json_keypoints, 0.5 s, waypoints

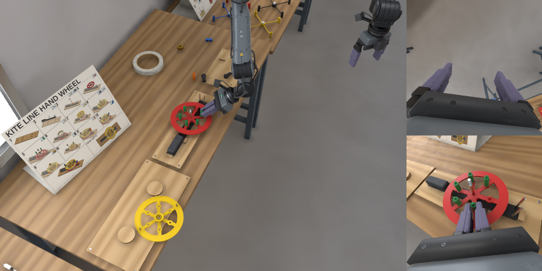R 304 -593 865, -15 -77 -61, -98 20 -1, 11. L 463 -19 1117, 0 0 -100, 0 100 0, 94. Base. Camera 1260 -938 2097, -55 20 -81, 34 94 0
{"right": {"points": [322.0, -500.1, 938.8, 319.0, -596.2, 865.2, 288.3, -589.8, 864.9]}, "left": {"points": [462.7, -18.6, 1237.2, 462.7, 38.4, 1117.2, 462.7, -75.6, 1117.2]}, "base": [0.0, 0.0, 0.000]}

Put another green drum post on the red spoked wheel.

{"right": {"points": [322.6, -500.7, 939.2, 325.0, -597.8, 865.3, 281.8, -588.4, 864.9]}, "base": [0.1, 0.1, 0.000]}
